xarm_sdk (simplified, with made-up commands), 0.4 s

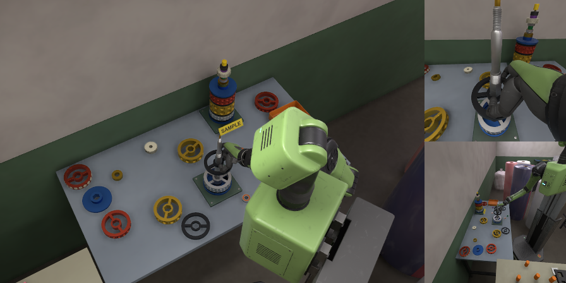R 412 -336 173, 42 33 -85, 66 -75 3, 20, tips 17 23 106, 17 70 108, 6 45 62, -10 43 56. Base. Camera -29 471 1590, 29 -50 -81, -85 -52 2
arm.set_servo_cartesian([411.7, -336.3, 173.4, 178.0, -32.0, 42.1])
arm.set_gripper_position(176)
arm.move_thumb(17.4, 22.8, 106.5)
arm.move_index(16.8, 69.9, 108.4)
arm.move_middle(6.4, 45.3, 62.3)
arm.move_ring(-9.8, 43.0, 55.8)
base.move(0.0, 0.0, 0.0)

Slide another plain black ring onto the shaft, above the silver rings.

arm.set_servo_cartesian([411.7, -336.4, 103.1, 177.2, -32.2, 43.6])
arm.set_gripper_position(45)
arm.move_thumb(17.0, 26.1, 104.4)
arm.move_index(17.7, 63.3, 105.8)
arm.move_middle(6.4, 44.4, 62.9)
